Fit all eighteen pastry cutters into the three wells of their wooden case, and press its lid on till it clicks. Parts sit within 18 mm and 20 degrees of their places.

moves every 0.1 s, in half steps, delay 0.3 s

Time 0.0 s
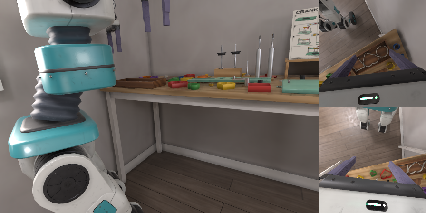C515 R499473443500600500444500583128e528417375 L431488541500600500444500583128e365430506

hold
B500500494
B500500479
L502500499 B500500461
L504500498 B500500451
R503500497 B500500451
B500500461
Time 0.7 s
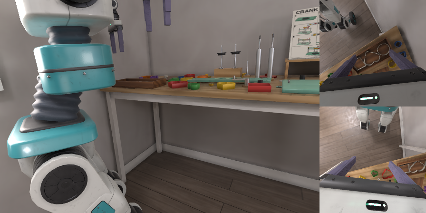C515 R501473440500600500448500585128e527417372 L437488541500600500448500585128e368430507

R498500501 B500500480
hold
R497500503 L497500503
hold
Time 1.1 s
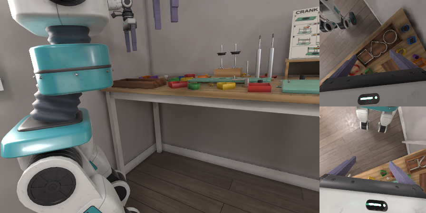C515 R508473429500600500460500591128e525417357 L458488538500600500459500591128e386429514

hold
hold
hold
L497508484
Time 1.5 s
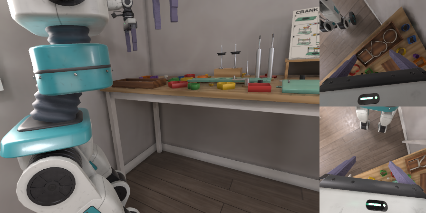C515 R508473430500600500459500591128e524417357 L458488538500600500459500591128e387430514

L496518465
L493534447
L489546433
L484560426e473536498
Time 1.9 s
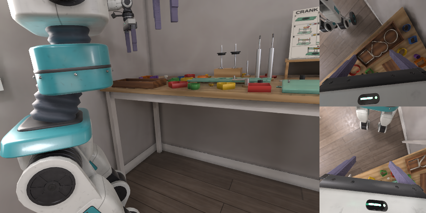C515 R508473430500600500459500591128e524417357 L457489536500600500459500591128e386430514

L481568425e471506488
L477576430
L473580437
L471584447
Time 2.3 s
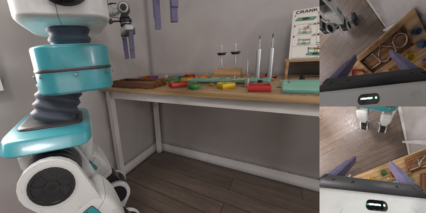C515 R508473430500600500459500591128e524417357 L455501521500600501459500591128e381438515

L469588452
L469590457
L467592462
L466592466
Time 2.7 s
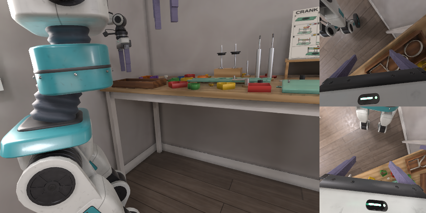C515 R508473430500600500460500591128e524417357 L449519508500600500459500591128e376435511

L466594471
L464594476
L463594479
L462596481
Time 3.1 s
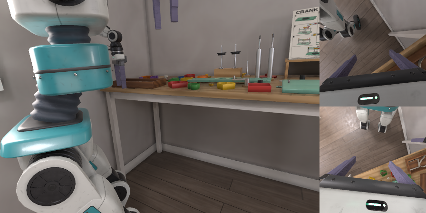C515 R508473430500600500459500591128e524417357 L442539500500600500459500591128e377434511

L463596485
L462596488
L462596488
L462596488
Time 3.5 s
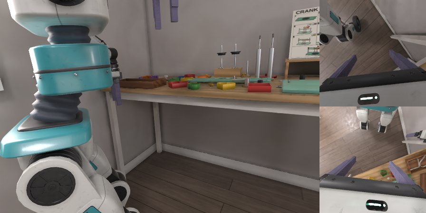C515 R508473430500600500459500591128e524417357 L433561495500600500459500591128e380442515

L462596488
L462596488
L462596488
L461596486
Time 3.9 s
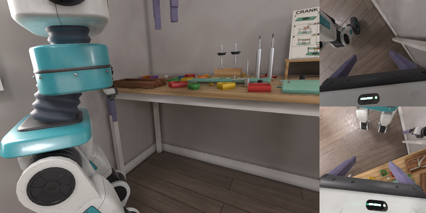C515 R508473430500600500459500591128e524417357 L425582492500600500459500591128e382456518

L461596486
L462594488
L462594488
L462596488
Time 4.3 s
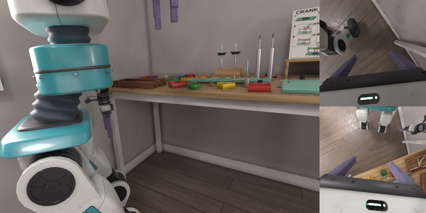C515 R508473430500600500459500591128e524417357 L416604489500600500459500591128e383472516

L462596488
L461596486
L461596486
L462594488e510572448
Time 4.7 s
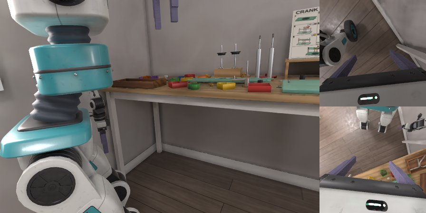C515 R508473430500600500459500591128e524417357 L409623487500600500459501591128e383489510

L465590489e515570444
L470578491e515562444
L473564492
L479548496
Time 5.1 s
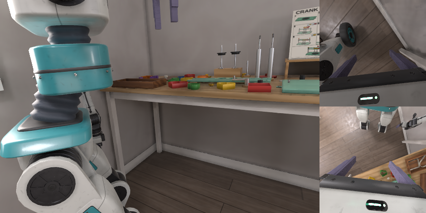C515 R508473430500600500459500591128e524417357 L400647483500600499459501591128e384505499

L486534497
L493516499
hold
hold
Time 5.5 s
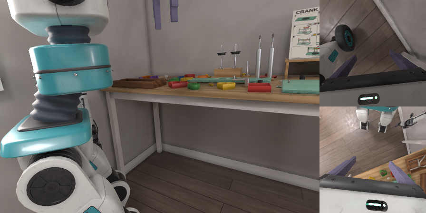C515 R508473430500600500459500591128e524417357 L395659481500600499459501591128e387517488

hold
B500500501
B500500510
B500500526
B500500543
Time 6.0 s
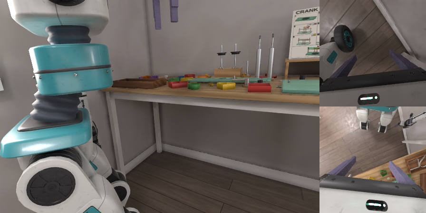C515 R508473430500600500459500591128e524417357 L394661481500600500459500591128e388519486

R499500503 L498502501 B500500556
B500500562
R498500501 B500500561
B500500554
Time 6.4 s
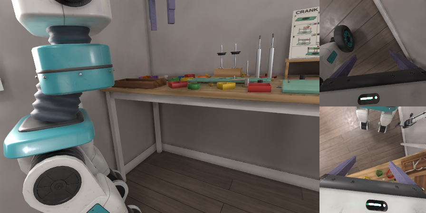C515 R504473435500600500453500588128e526417364 L387661479500600500453500588128e381519483

B500500542
B500500525
R502500499 B501500509
R504500498 L503500501 B504500506
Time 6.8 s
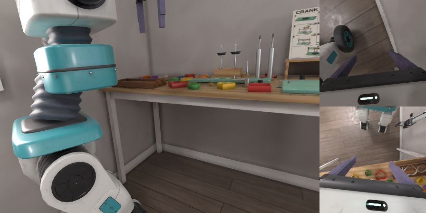C515 R492473450500600500436500577128e528417383 L369662469500600500436500577128e364519473

B508500514
L500500500 B514500525
B519501534
B523501543
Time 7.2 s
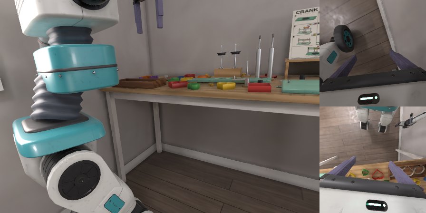C515 R491472453500600500433500575128e529417389 L367661468500600500433500574128e360519470

R499500503 L499500498 B527501550
R498500501 B531501557
B535502563
B538503569
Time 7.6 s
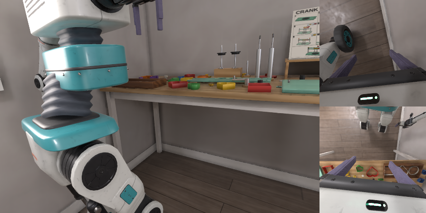C515 R489473467500600500425500566128e534417404 L364661467500600500425500566128e358519469

B540503573
R498500501 B542503576
R498500501 B543503579
B543503580
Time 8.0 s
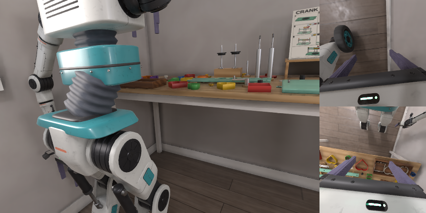C515 R483473489500600500414500550128e538417436 L360661464500600500413500550128e354519465

B543503580
L499500498 B543503579
B542503577
B541503574
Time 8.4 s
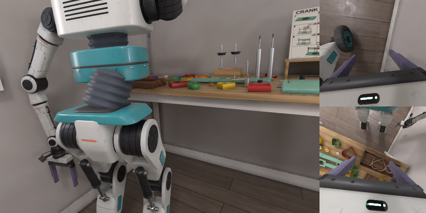C515 R468473514500600500404500528128e536417475 L356661460500600500404500528128e349519460

B538503569
B535502564
B532502559
L498500501 B528501552
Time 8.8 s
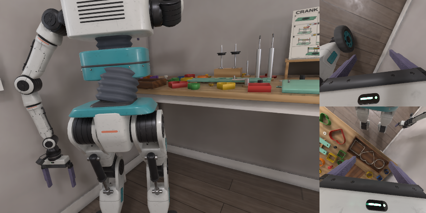C515 R450473534500600500400500505128e524417513 L353661456500600500400500505128e347519453

B524501544
R502500499 L501500502 B520501536
B515500528
B510500519
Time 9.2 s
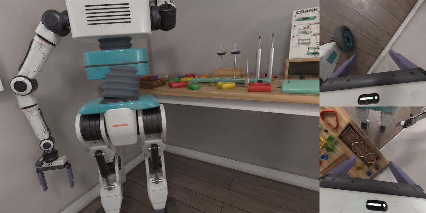C515 R433473546500600500401500488128e509417539 L351661452500600500401500487128e346519448

B505500509
R502498499 L499500503
hold
R502500499 L500500500
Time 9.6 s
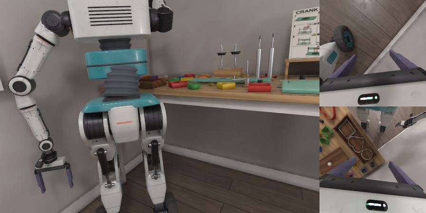C515 R425473551500600500402500480128e500417551 L351661450500600500402500480128e345519446

hold
hold
hold
R511500515500504500460 L500500500
R522500532503508501460
